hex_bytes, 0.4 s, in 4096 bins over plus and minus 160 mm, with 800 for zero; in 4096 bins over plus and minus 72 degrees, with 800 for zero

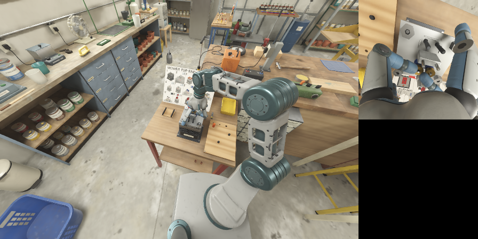R 101 580 481, -1 100 1, -69 -2 73, 12, tips 0 -15 124, 107 0 151, 0 16 123, -108 0 151. Base. Camera 748, 0 80 61, 100 0 0

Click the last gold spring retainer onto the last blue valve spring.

7FF7FF73D800800800E8C80076684180E8007F18008D98748068007F9800800800
